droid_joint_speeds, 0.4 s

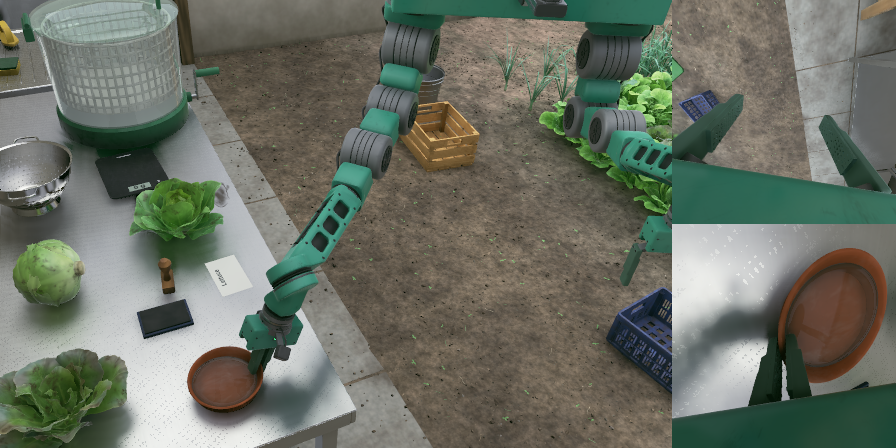R joints 21 40 26 20 143 82 106, 644 -544 11, 20 -31 -93, 49 -79 37, 8. L joints 0 6 89 19 117 152 117, 534 236 221, 0 0 -100, 0 -100 0, 104. Torso joints 369. Base. Camera 1423 -388 1040, -78 0 -63, -3 100 4

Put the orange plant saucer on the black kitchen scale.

[-0.01, -0.02, 0.02, 0.02, -0.03, 0.00, 0.02, 1.00, 0.00, 0.00, 0.00, 0.00, 0.00, 0.00, 0.00, 0.00, 0.000, 0.000, 0.000, 0.000]
